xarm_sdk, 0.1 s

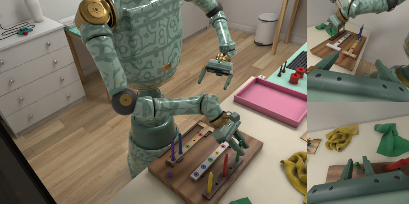R 575 -73 887, 72 9 -68, 13 -99 0, 30. L 302 129 945, 22 -89 -39, -97 -24 0, 110. Base. Camera 799 -661 1588, -59 51 -62, 70 71 -9
right.set_servo_cartesian([575.4, -72.6, 886.9, 180.0, -46.9, 7.4])
right.set_gripper_position(229)
left.set_servo_cartesian([301.9, 129.3, 945.4, -179.3, -66.9, -76.9])
left.set_gripper_position(850)
base.move(0.0, 0.0, 0.0)

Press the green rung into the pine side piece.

right.set_servo_cartesian([575.6, -72.4, 886.6, 179.8, -46.8, 7.6])
left.set_servo_cartesian([301.7, 129.3, 945.4, -179.3, -66.9, -76.9])
